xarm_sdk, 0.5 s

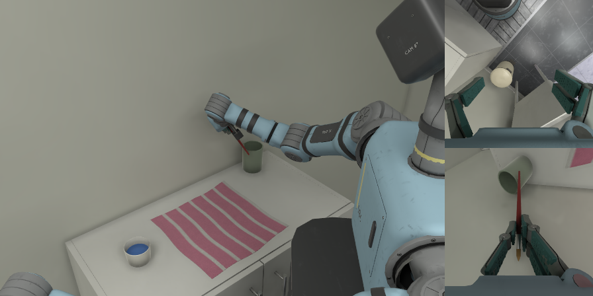R 395 -663 211, -2 -75 -66, 76 42 -50, 9. L 552 212 196, 0 0 -100, 0 100 0, 120. Camera 246 520 871, 12 -84 -53, -99 -13 -2
right.set_servo_cartesian([394.6, -663.3, 210.5, -143.2, 33.9, 141.8])
right.set_gripper_position(65)
left.set_servo_cartesian([551.9, 212.1, 195.8, 180.0, 0.0, 180.0])
left.set_gripper_position(850)

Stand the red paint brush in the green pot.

right.set_servo_cartesian([365.9, -691.8, 247.1, -156.7, 40.3, 117.4])
right.set_gripper_position(0)
left.set_servo_cartesian([552.0, 212.2, 195.6, 180.0, 0.0, 180.0])
